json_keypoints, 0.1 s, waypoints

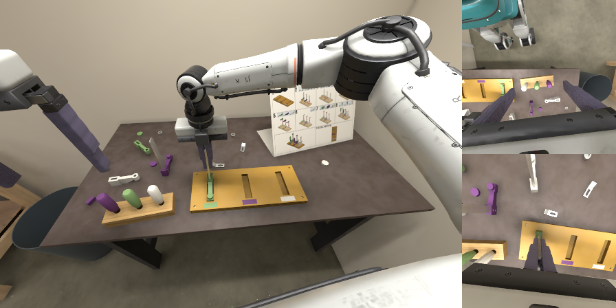R 498 -20 941, 0 0 -100, -14 -99 0, 6. L 376 230 1130, 0 0 -100, 0 100 0, 128. Base. Camera 149 -18 1340, 68 -15 -72, -22 -97 0
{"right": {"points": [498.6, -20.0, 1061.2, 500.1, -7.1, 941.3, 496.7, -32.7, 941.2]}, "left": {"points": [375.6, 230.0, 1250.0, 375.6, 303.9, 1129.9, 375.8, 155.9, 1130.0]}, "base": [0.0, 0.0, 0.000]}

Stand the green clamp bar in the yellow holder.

{"right": {"points": [496.8, -19.7, 1059.3, 499.2, 0.8, 939.3, 493.7, -39.7, 939.2]}, "left": {"points": [376.0, 229.9, 1250.4, 376.0, 303.8, 1130.3, 376.2, 155.8, 1130.5]}}
